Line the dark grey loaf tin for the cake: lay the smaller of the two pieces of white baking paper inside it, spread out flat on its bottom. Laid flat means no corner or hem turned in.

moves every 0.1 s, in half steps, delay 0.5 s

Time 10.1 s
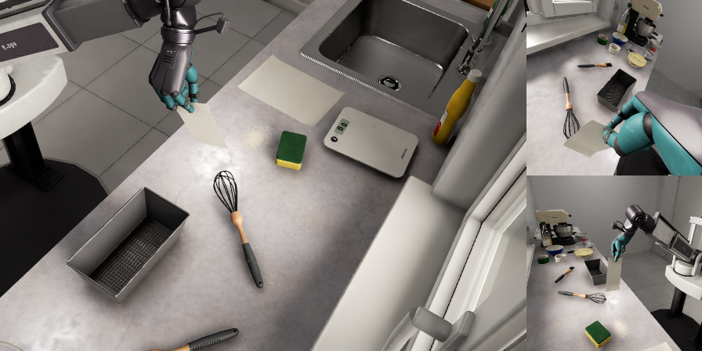C551 R490689440530595512455525414000t520540622i521554621m507536587r492531579l482532570e464649468

R466494416
R471498426498504500500
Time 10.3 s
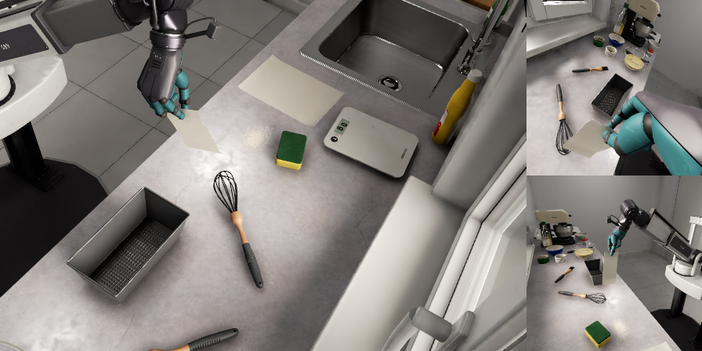C551 R485684428530595512453526416000t520540622i521554621m507536587r492531579l482532570e460644456

R478500441
R483502457
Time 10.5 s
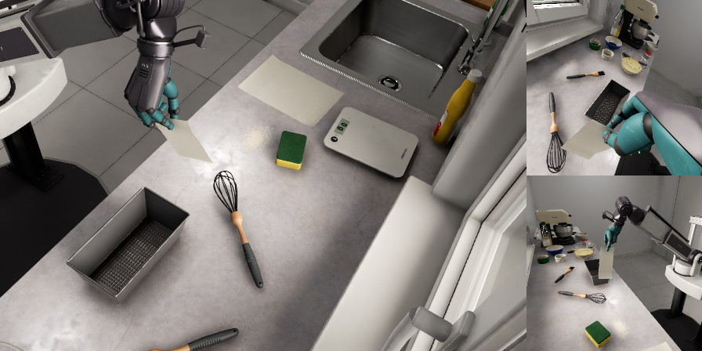C551 R481682418531594512452526416000t520540622i521554621m507536587r492531579l482532570e457642447

R491502479
hold
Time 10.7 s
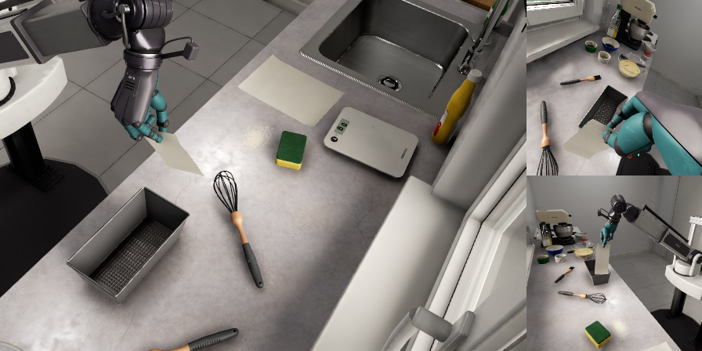C551 R477681408531594512450527417000t520540622i521554621m507536587r492531579l482532570e454641439

R502500498
hold
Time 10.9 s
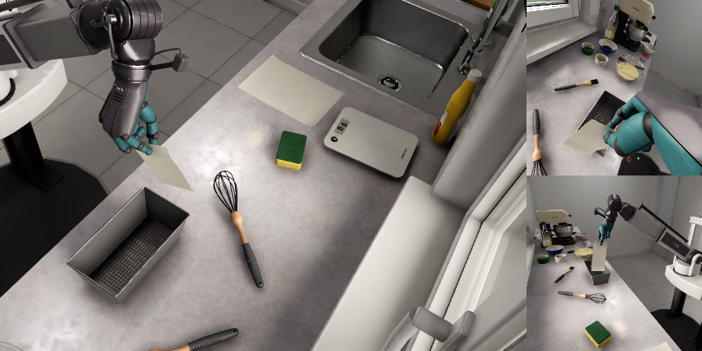C551 R474681402531594511450526418000t520540622i521554621m507536587r492531579l482532570e452641433

hold
hold
